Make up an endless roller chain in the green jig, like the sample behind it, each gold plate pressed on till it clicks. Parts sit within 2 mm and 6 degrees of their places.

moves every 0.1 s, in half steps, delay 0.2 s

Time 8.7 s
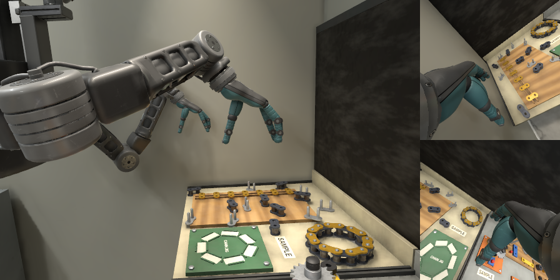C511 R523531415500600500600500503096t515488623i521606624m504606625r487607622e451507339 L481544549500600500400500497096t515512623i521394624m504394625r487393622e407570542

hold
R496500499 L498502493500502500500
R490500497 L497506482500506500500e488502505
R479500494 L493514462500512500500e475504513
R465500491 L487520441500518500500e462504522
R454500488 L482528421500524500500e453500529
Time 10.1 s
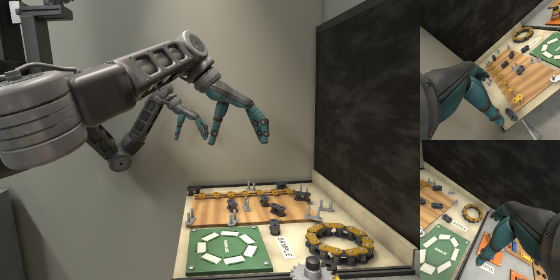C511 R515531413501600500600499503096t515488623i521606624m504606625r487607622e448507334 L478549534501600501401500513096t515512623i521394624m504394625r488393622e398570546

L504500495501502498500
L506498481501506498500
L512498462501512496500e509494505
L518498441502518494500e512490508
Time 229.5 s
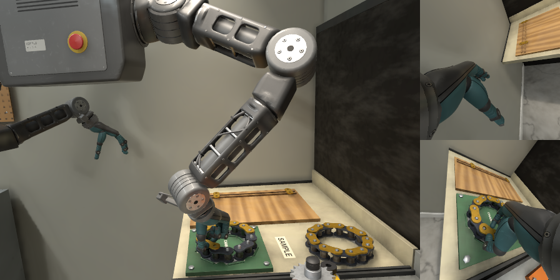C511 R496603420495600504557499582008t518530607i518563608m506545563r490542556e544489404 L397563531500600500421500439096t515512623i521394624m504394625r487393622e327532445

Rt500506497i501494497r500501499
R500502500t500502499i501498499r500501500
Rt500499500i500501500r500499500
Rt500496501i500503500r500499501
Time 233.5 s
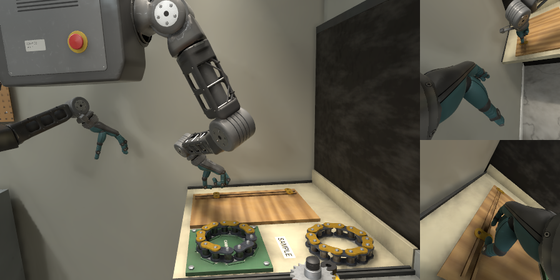C511 R501603524501600501600499503018t517524606i517570607m506544574r490541566e514530444 L397563531500600500421500439096t515512623i521394624m504394625r487393622e327532445

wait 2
R500510500
R500522500499502502500
R500528500
R502530501
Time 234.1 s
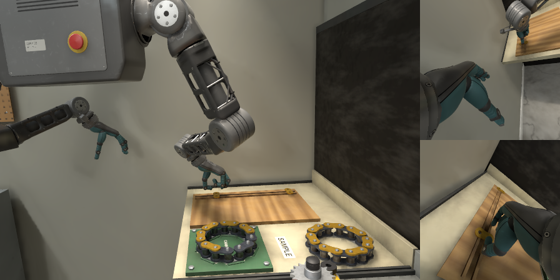C511 R501605524501600501600499502018t517524606i517570607m506544574r490541566e514530444 L397563531500600500421500439096t515512623i521394624m504394625r487393622e327532445

R502524501t500503499i500497499m500500499r500500499
R500516500t501505500i501496500m500500501r500499500
Rt500508500m500500501
R500502500t500502500i500498500m500500499r500500499
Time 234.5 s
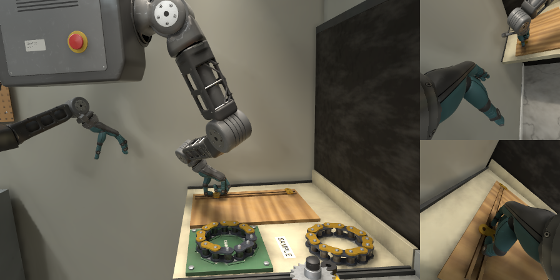C511 R501610524500600501600500502016t517525606i517568607m506544574r490541566e512531445 L397563531500600500421500439096t515512623i521394624m504394625r487393622e327532445

R500500500t500504498i500496498m500500497r500500497
Rt501505497i501494497
Rt501506498i501494498m500500497r500500497
R500498500i501494498m500500497r500500497
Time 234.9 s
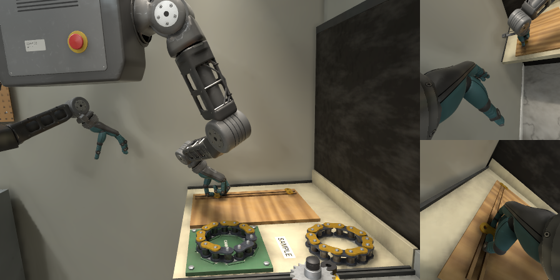C511 R501611524501600501600499502008t517530605i518564606m506544572r490540564e512531445 L397563531500600500421500439096t515512623i521394624m504394625r487393622e327532445

R500486500t500506498m500500497r500500497
R500472500498500499500i501493498m500500497r500500497e515492500
R501448498t500507497m500500497r500501497
R501430496500498500500i501493498m500500497
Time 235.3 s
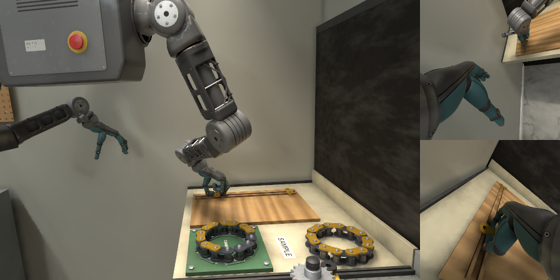C511 R501609524500600501600500502008t518531606i518564607m506544569r490540560e512531445 L397563531500600500421500439096t515512623i521394624m504394625r487393622e327532445

R501438477500490500500
R503458457500478500500t501508497i502492497m500500497r500501498
R508478427500464500500
R512492401500452500500e586432420
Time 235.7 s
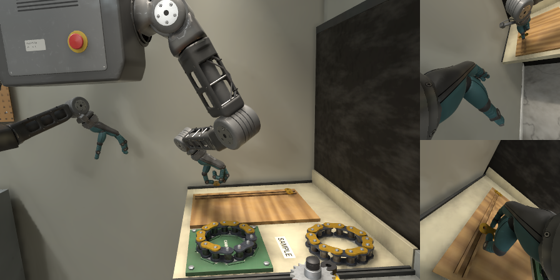C511 R501596521501600501600499507008t517531606i518564608m506544566r490541558e518528442 L397563531500600500421500439096t515512623i521394624m504394625r487393622e327532445

R512500380499444502500m500501499r499501499e596406421
R512500374501440503500e595388431
R510500373501438503500e585380449
R508500373499438502500e575378473
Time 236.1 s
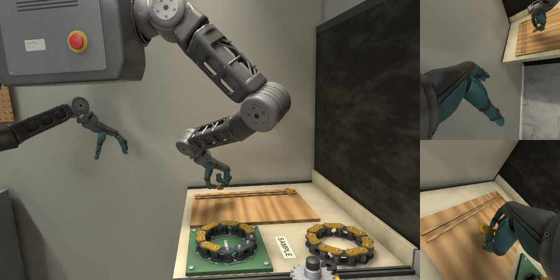C511 R504594499500600501590499543008t518531607i519563608m506544563r490542556e534515426 L397563531500600500421500439096t515512623i521394624m504394625r487393622e327532445

R510500373499440502500
R512500372499440502500
R512500372499438502500
R512498374499438502500
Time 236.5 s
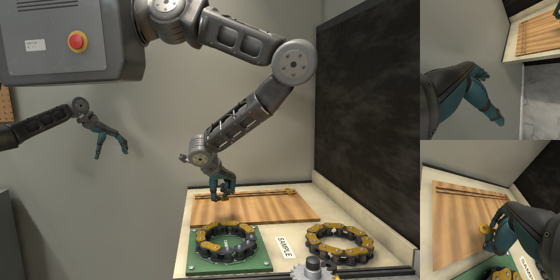C511 R506594472499600502562499578008t518531607i519563608m506545563r489543556e551489419 L397563531500600500421500439096t515512623i521394624m504394625r487393622e327532445

R512500374499438502500
R511500376499438502500
R511500378499440504500
R508500385499444504500
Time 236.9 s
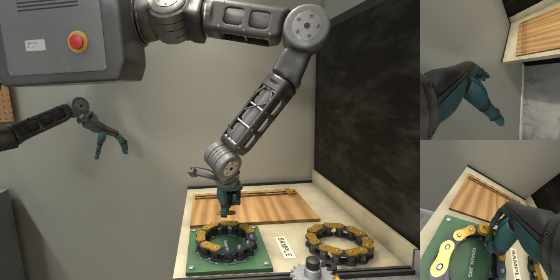C511 R508594444497600500520500598008t518531607i519563608m506545563r489543556e557473422 L397563531500600500421500439096t515512623i521394624m504394625r487393622e327532445

R508502406499454502500
R505508430500466500500
R502522461500480500500
R501534484499490502500
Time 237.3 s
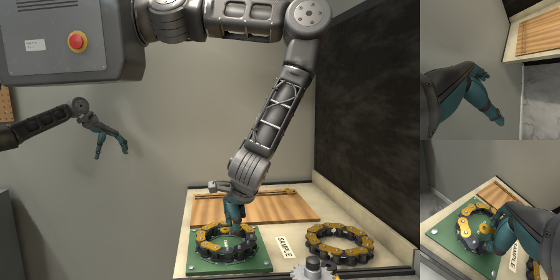C511 R510595421496600499482501598008t518531607i519563608m506545563r489543556e557469422 L397563531500600500421500439096t515512623i521394624m504394625r487393622e327532445

R501532498
R500524500
hold
hold
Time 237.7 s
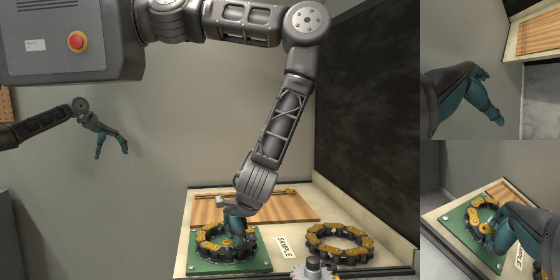C511 R510601417496600498475501597008t518531607i519563608m506545563r489543556e556473418 L397563531500600500421500439096t515512623i521394624m504394625r487393622e327532445

R501500503
hold
R500500500
hold
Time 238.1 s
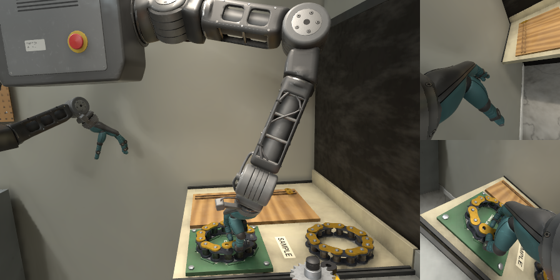C511 R510602417496600498476501597008t518531607i519563608m506545563r489543556e555474417 L397563531500600500421500439096t515512623i521394624m504394625r487393622e327532445

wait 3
R501504498501500503500
R503508497502500507500
R503508499
R502506501
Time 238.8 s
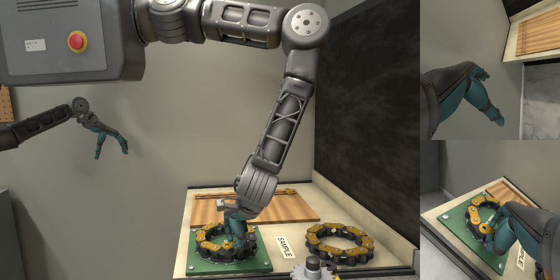C511 R510603417495600499476500597008t518531607i519563608m506545563r489543556e555475417 L397563531500600500421500439096t515512623i521394624m504394625r487393622e327532445

R500506500
R500506500
R500506500
R500504500t500506497i500494497
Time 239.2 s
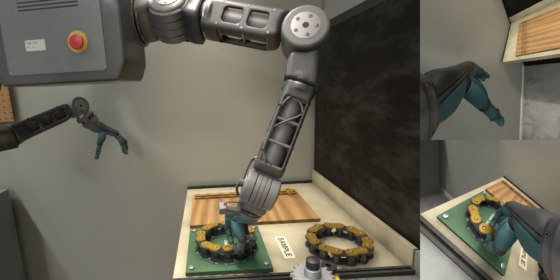C511 R511604417493600499476499597008t518531607i519563608m506545563r489543556e554476416 L397563531500600500421500439096t515512623i521394624m504394625r487393622e327532445

Rt500502499i500498499
Rt500499500i500501500
Rt500497500i500503500
Rt500494501i500506500
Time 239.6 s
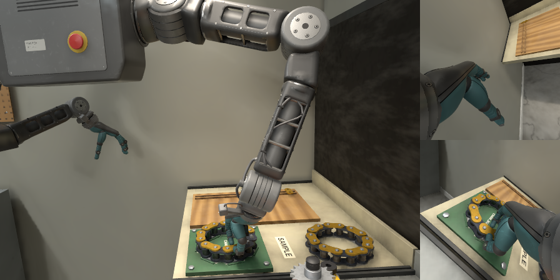C511 R511605417493600499476499597008t518531607i518563608m506545563r489543556e554476416 L397563531500600500421500439096t515512623i521394624m504394625r487393622e327532445

Rt499494500i499506500m500499505r500498504
Rm500498507r501497506
Rm500499508r501498508
R500498500m500500506
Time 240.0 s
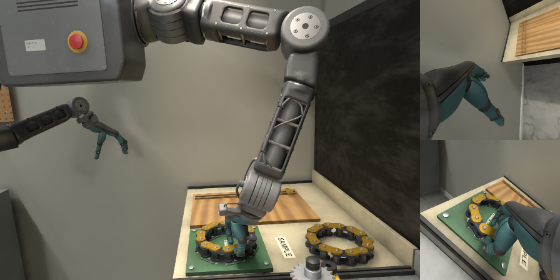C511 R511605417493600499476499597017t517525607i518569608m506544566r489541558e554476416 L397563531500600500421500439096t515512623i521394624m504394625r487393622e327532445

R500488500m500501504r500500504
R499474502500502500500
R506460508500506500500
R513454519500510500500i499500500m500500501
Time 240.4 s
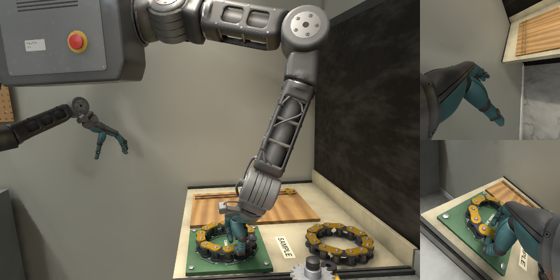C511 R511603417493600499476499597018t517524607i517570608m506543573r490540565e555476416 L397563531500600500421500439096t515512623i521394624m504394625r487393622e327532445

R526466544501520498500
R539484569501530498500r500500501
R552496589501540498500
R560500602501548498500
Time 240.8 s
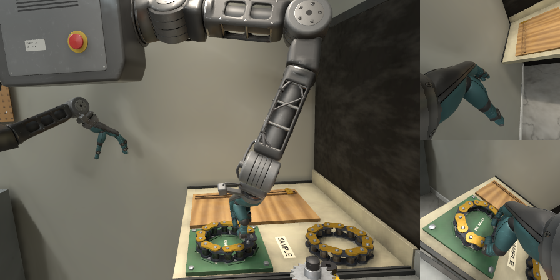C511 R515595424494600500487499599018t517524607i517570608m506544574r490540565e557469422 L397563531500600500421500439096t515512623i521394624m504394625r487393622e327532445

R563500607501552498500
R564500610501552498500
R564500610501552496500
R565500608501552496500
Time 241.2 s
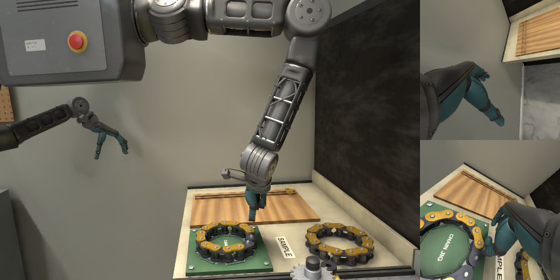C511 R528595446495600502523499597018t517524607i517570608m506544574r490540566e559465428 L397563531500600500421500439096t515512623i521394624m504394625r487393622e327532445

R563500607499552497500
R565500608499552497500
R565500608499552497500
R565500608499552497500
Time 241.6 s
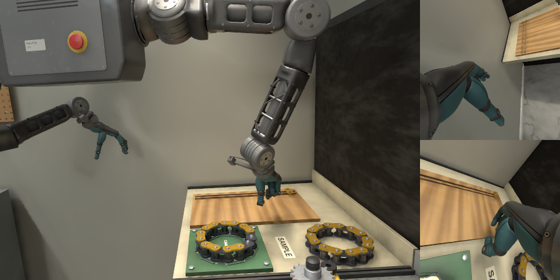C511 R541595470497600503558499582018t517524607i517570608m506544574r490540566e560464431 L397563531500600500421500439096t515512623i521394624m504394625r487393622e327532445

R563500607499552497500
R565500608499552497500
R566500606499552497500
R564500606498552499500
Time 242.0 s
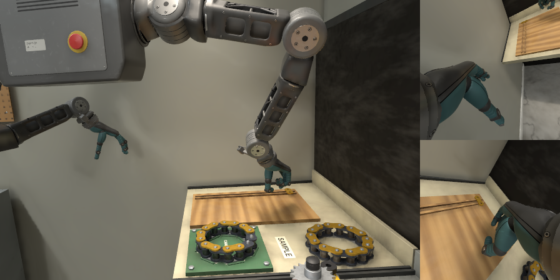C511 R556595493499600503584499554018t517524607i517570608m506544574r490540566e558472430 L397563531500600500421500439096t515512623i521394624m504394625r487393622e327532445

R560502602498550499500
R554502596498546499500
R543506576498536499500
R532512552499524497500e471546554
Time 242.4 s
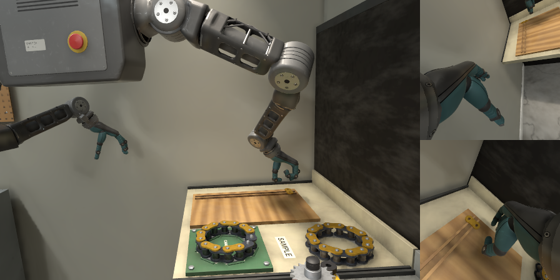C511 R569595516500600502598499519018t517524607i517570608m506544574r490540566e552492434 L397563531500600500421500439096t515512623i521394624m504394625r487393622e327532445

R517526526499514497500
R507536511
R500536500
R501526498
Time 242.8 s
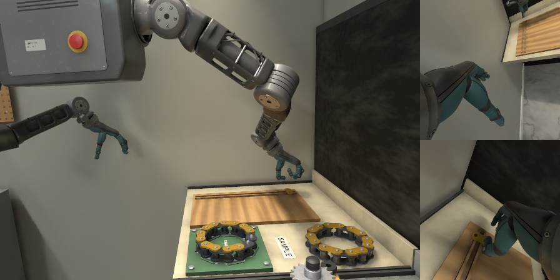C511 R575599526500600500600500503018t517524607i517570608m506544574r490540566e545504445 L397563531500600500421500439096t515512623i521394624m504394625r487393622e327532445

hold
R500504500
hold
hold
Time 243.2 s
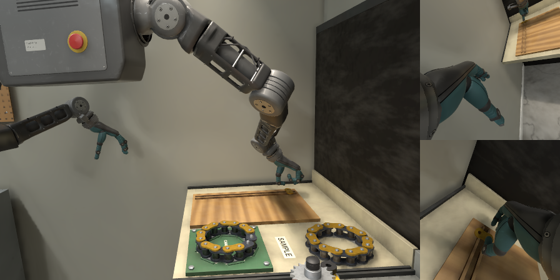C511 R575603526501600500600499503018t517524607i517570608m506544574r490540566e543507447 L397563531500600500421500439096t515512623i521394624m504394625r487393622e327532445

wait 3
R500510500
R500520500502502501500
R498528499
R500530500t500501500i500499500
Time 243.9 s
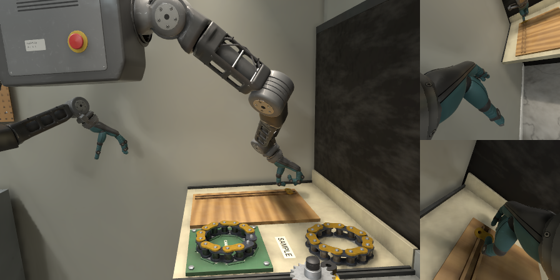C511 R575605526501600500600499503018t517524607i517570608m506544574r490540566e542508448 L397563531500600500421500439096t515512623i521394624m504394625r487393622e327532445

R500524500t500503499i500497499m500500499r500501499
R499514502t501505500i501495500m499500500r500501500
R500506500t500507500
Rt500502499i500498499m500500499r500500499
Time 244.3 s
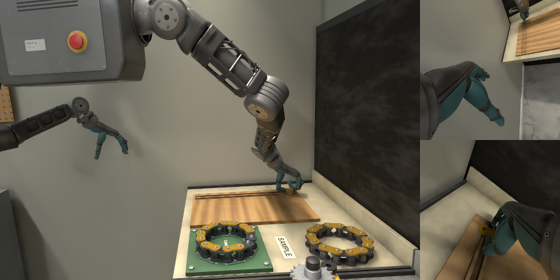C511 R575610526501600501600499502015t517526606i517568607m506544574r490540566e539511449 L397563531500600500421500439096t515512623i521394624m504394625r487393622e327532445

Rt500504498i500496498m501500497r500500497
Rt501505497i501493497
Rt501505498m500500497r500500497
R500498500t501506498i501494498m500500497r500500497
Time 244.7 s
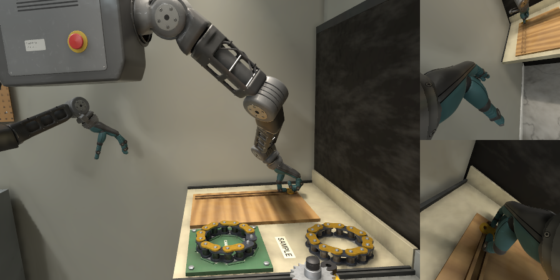C511 R575611526501600501600499502008t517531605i518564606m506543572r490541564e539511450 L397563531500600500421500439096t515512623i521394624m504394625r487393622e327532445

R500488500i501493498m500500497
R500472500t500507498m500500497r500500497
R500448500m500500497
R497432495500502500500t500508497i501492497m500500497r500501497
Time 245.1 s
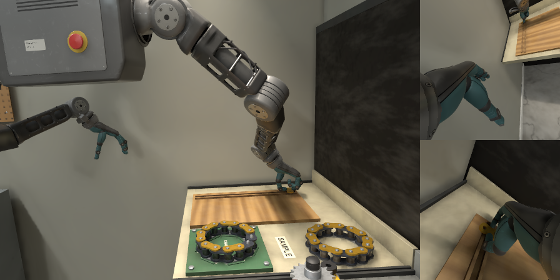C511 R574609526501600501600499502008t518531606i518563607m507544568r490541561e539511449 L397563531500600500421500439096t515512623i521394624m504394625r487393622e327532445

R491436482500504500500
R480456462500504500500m500501497r500501498e532458464
R464478434500508500500e528458456
R454492412500512500500t500509496r500501498e524456449
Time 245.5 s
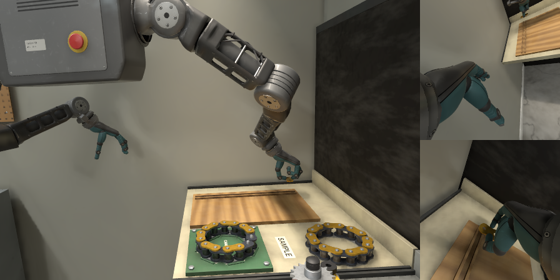C511 R573596524501600501600499500008t518530607i518563608m507544565r490542558e545504444 L397563531500600500421500439096t515512623i521394624m504394625r487393622e327532445

R444500397502514501500e522454448
R442502390502514501500
R441500386500514500500
R441500387500514500500
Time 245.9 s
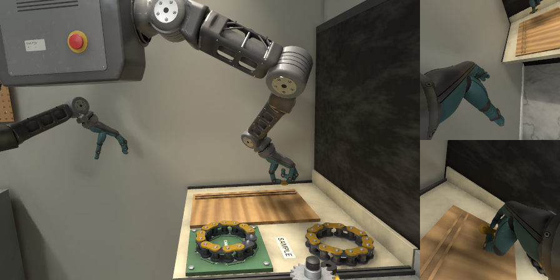C511 R563595504501600503600499492008t517531607i518563608m507545563r490543556e551495433 L397563531500600500421500439096t515512623i521394624m504394625r487393622e327532445

R441500387502514501500
R441500387502514501500
R441500387500516500500
R441500387500516500500
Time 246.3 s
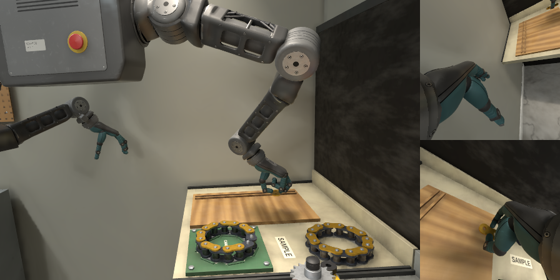C511 R550594479502600504598499481008t517531607i518563608m507545563r490543555e554484426 L397563531500600500421500439096t515512623i521394624m504394625r487393622e327532445

R443500394499514502500
R449500402500512500500
R451502414502510501500e487504460
R455502421502510501500e476510434
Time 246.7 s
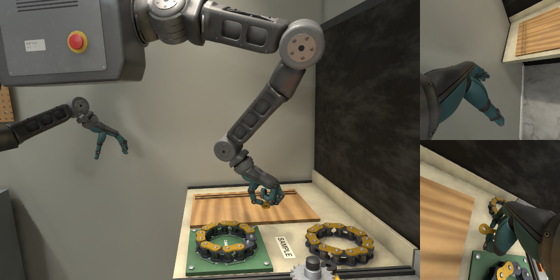C511 R538594456502600504596499471008t517531607i518563608m507545563r490543555e555479422 L397563531500600500421500439096t515512623i521394624m504394625r487393622e327532445

R460502425500510500500e468512421
R464502426500510500500e462510421
R460504425500510500500e458506420
R462512432500508500500e453510427
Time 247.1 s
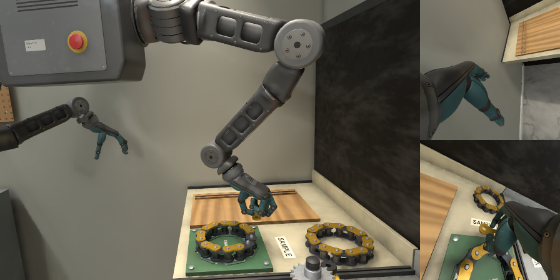C511 R529595439502600504593500463008t517531607i518563608m507545563r490543555e551480410 L397563531500600500421500439096t515512623i521394624m504394625r487393622e327532445

R473526452500506500500
R487532475
R496528492
R501518498
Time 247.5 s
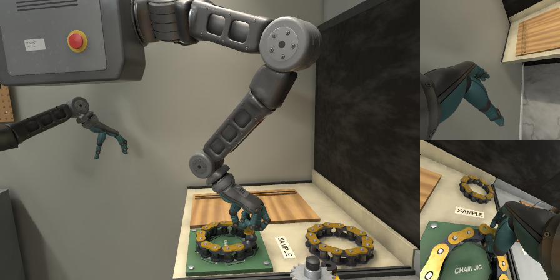C511 R522599426503600504591499458008t517531607i518563608m507545563r490543555e542483396 L397563531500600500421500439096t515512623i521394624m504394625r487393622e327532445

R500508500
hold
hold
hold
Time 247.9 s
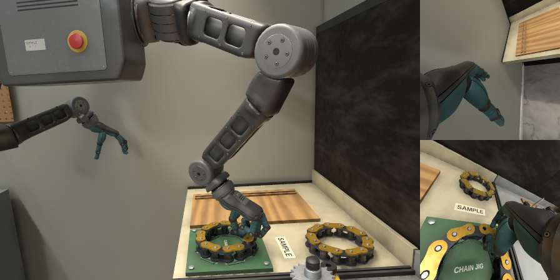C511 R522602426503600504591500458008t517531607i518563608m507545563r490543555e539486394 L397563531500600500421500439096t515512623i521394624m504394625r487393622e327532445

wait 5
R500504500504504499500
R501508503506506500500
R500508500
R500506500
R500506500
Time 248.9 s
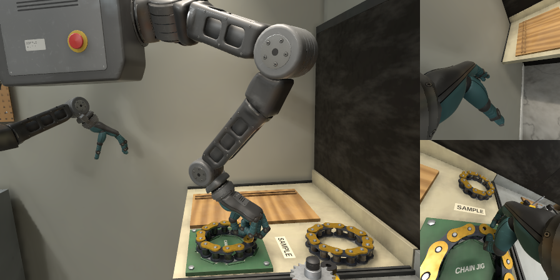C511 R522603426503600507590501456008t517531607i518563608m507545563r490543555e539486394 L397563531500600500421500439096t515512623i521394624m504394625r487393622e327532445

R500506500
R500506500
Rt501507497i501494498
R500502500t500502499i500498499
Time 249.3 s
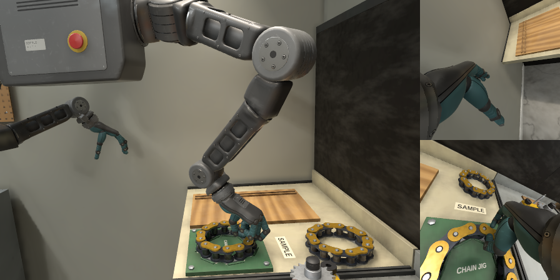C511 R522604426503600507590501456008t517531607i518563608m507545563r490543555e538487393 L397563531500600500421500439096t515512623i521394624m504394625r487393622e327532445

Rt500499500i500501500
Rt500496501i500503500
Rt499494501i499506500
Rt500494500i499506500m500499505r500498505
Rm500498507r500497506
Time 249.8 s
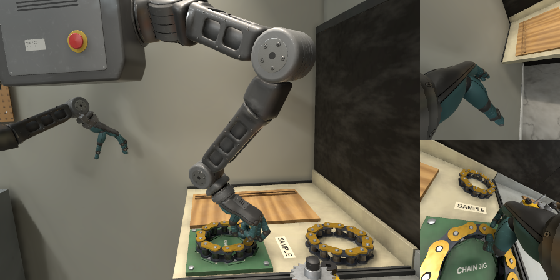C511 R522605426503600507590501456010t517529607i518564608m507545563r490543555e538488393 L397563531500600500421500439096t515512623i521394624m504394625r487393622e327532445

Rm500499508r500497507
Rm500500506r500500506
Rm500501504
hold
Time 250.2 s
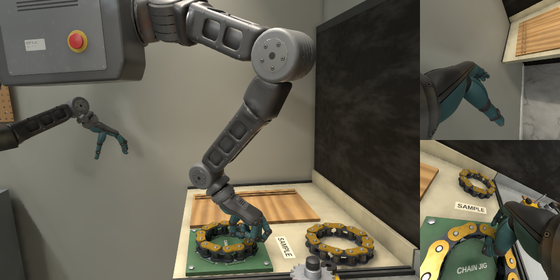C511 R522605426503600507590501456018t517524607i517570608m507543570r490540561e538488393 L397563531500600500421500439096t515512623i521394624m504394625r487393622e327532445

Rr500500501
Rm500500501
R500498500
R500488500500498500500
R501478504499494497500
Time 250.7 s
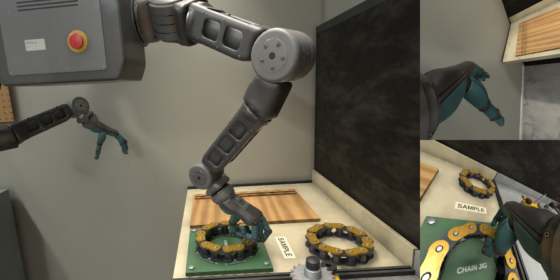C511 R522605426503600507590501456018t517524607i517570608m507544574r490540566e538488393 L397563531500600500421500439096t515512623i521394624m504394625r487393622e327532445

R500470513497482495500
R498468520494470494500
R498476527491456489500
R498488535492444485500
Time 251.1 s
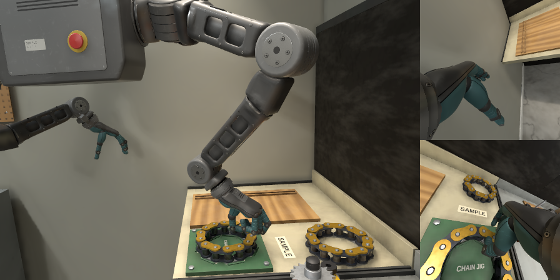C511 R522599428504600506593498464018t517524607i517570608m506544574r490540566e540486394 L397563531500600500421500439096t515512623i521394624m504394625r487393622e327532445

R497494537493438483500
R499496537495438482500
R498496535497442482500e507510517
R497496529498450485500e509506518
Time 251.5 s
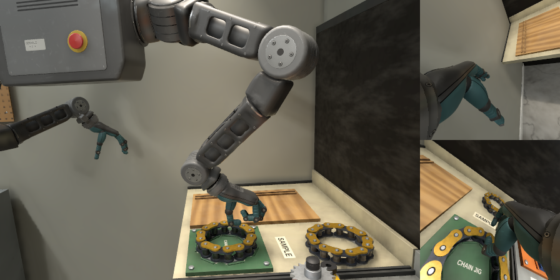C511 R522597435514599503599486506018t517524607i517570608m506544574r490540566e541487397 L397563531500600500421500439096t515512623i521394624m504394625r487393622e327532445

R500496521501464490500
R500498513502478494500
R498500506501490496500
hold
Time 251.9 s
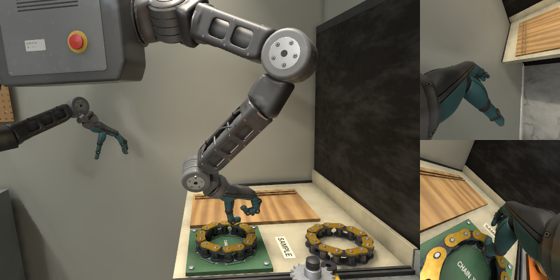C511 R522596441522597509590476537018t517524607i517570608m506544574r490540566e543488401 L397563531500600500421500439096t515512623i521394624m504394625r487393622e327532445

R501500498
hold
hold
hold
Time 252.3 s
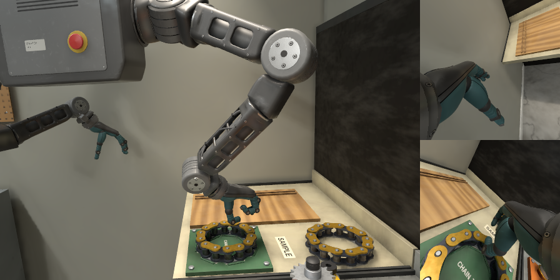C511 R522596441523597510588475539018t517524607i517570608m506544574r490540566e543488401 L397563531500600500421500439096t515512623i521394624m504394625r487393622e327532445

Rt504502501i500503502m500500501
Rt526515503i499520508m499499515r500499507
Rt544534496i501541508m497529545r498508533
Rt544551482i504558494m497581544r495549553
Rt522559469i508547486m499602514r492593532
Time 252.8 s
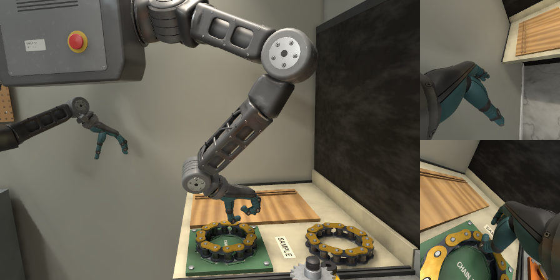C511 R522596441523597510589475539016t533531610i516582614m506542584r490539570e543488401 L397563531500600500421500439096t515512623i521394624m504394625r487393622e327532445

Rt495550469i508527485m501576486r493591500
Rt487531479i506509492r498554481
Rt493511491i502499501m500507494
Rt498494504i495478517m499479513r501495504
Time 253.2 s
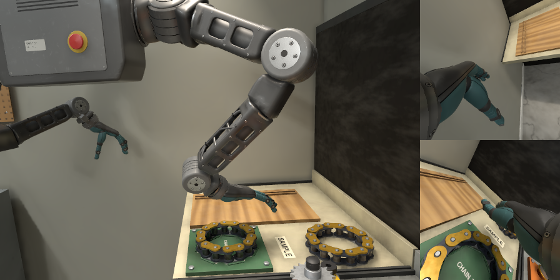C511 R522596441523597510589475539029t564596578i524638603m504644611r482632609e543488401 L397563531500600500421500439096t515512623i521394624m504394625r487393622e327532445

Rt494478513i491444527m499431515r503455518
Rt483464514i492422519m501404481r506413498
Rt471456503i497436506m503424454r507414460
Rt472465494i501466498m502466455r505450447
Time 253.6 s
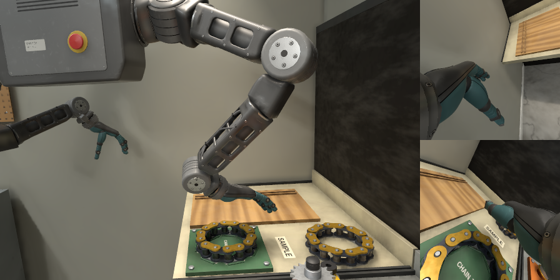C511 R522596441523597510589475539000t555589584i518602625m503599626r484610618e543488401 L397563531500600500421500439096t515512623i521394624m504394625r487393622e327532445

Rt481477496i501490498
Rt492490497i500497499m500499493
Ri500498500m500500497r500500497
R500506500t497497498i501495499
